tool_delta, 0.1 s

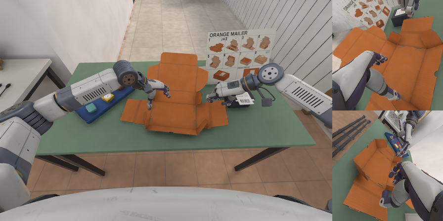R 229 482 382, -13 99 11, -98 -14 11, 24, tips 17 19 106, 17 74 108, 6 43 74, -10 40 67, -21 39 60. L -33 494 405, 10 98 -14, -75 -1 -67, 96, tips 15 11 123, 21 -105 124, 4 -106 125, -12 -106 122, -28 -104 102. Base. Head 0 55. Camera 1404, 0 82 58, 100 0 0

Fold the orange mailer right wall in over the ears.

Rt500500500i500500500m500500501r500500500l500500500 L500494502499494520494t500494502i500503501m500504500r500502500l500500500 B500500500
